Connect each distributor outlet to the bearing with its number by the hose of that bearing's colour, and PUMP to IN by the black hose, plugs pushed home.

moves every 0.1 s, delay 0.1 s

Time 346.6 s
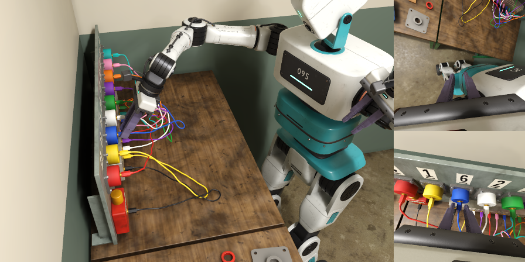C541 R445684463448585490480500598028e501636541 L608656434477591534453459578029e668641372

R539466509
R550468512500500500500
R557473513e504482515
R556479513e504483511
R550483512e504486506
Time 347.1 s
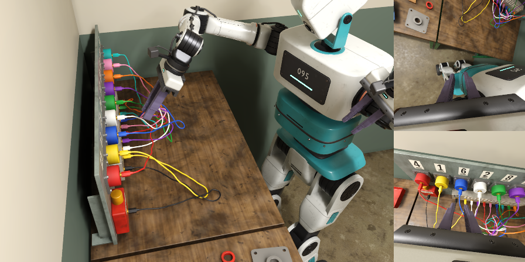C541 R467669467448585489480501598028e502629548 L608656434477591534453459578029e668641372

R537489508
R523494505
R511497502
hold
hold
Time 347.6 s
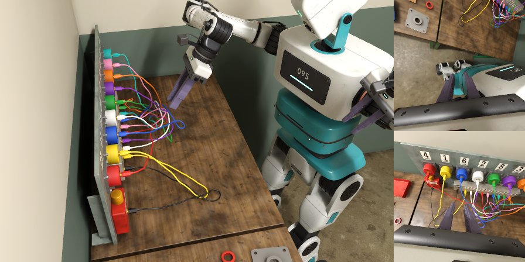C541 R484664471448585489480500598028e504624550 L608656434477591534453459578029e668641372

hold
hold
hold
hold
hold
